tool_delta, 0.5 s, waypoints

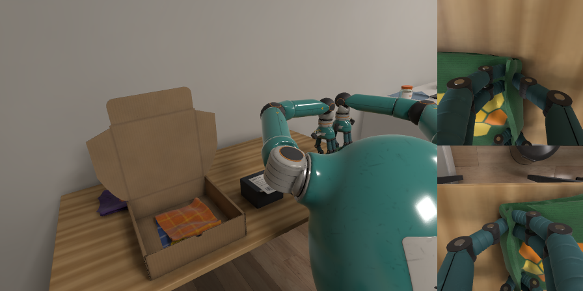R 549 538 1113, 2 100 -4, 50 -5 -86, 2, tips 0 -10 145, 12 9 146, -12 9 147. L 446 539 1046, 3 100 -5, -46 6 89, 3, tips 0 9 146, 12 -11 147, -12 -10 146. Base. Camera 1362, -3 39 92, 100 9 0

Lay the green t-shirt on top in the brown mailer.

R500503488501500501498t500528482i500479489m500476487 L500498489497501500497t500471482i500523488m500521489 B500500500
